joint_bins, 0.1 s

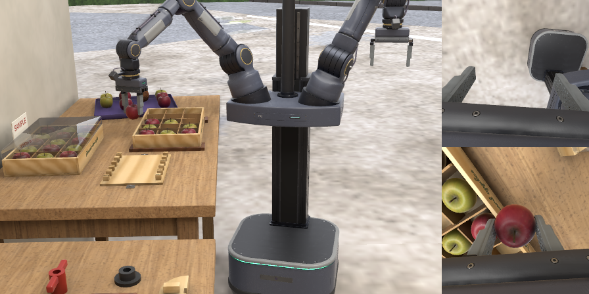R joints 26 31 -7 78 -15 61 -13, 463 -494 94, 0 0 -100, -22 -98 0, 52. L joints -17 -20 -31 110 -30 84 -11, 253 400 251, 0 0 -100, 0 -100 0, 110. Torso joints 522. Base. Camera 2260 337 578, -92 -26 -31, -26 96 -3

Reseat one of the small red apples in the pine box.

117 126 126 134 127 127 149 110 128 128 128 128 128 128 128 255 128 128 128 128
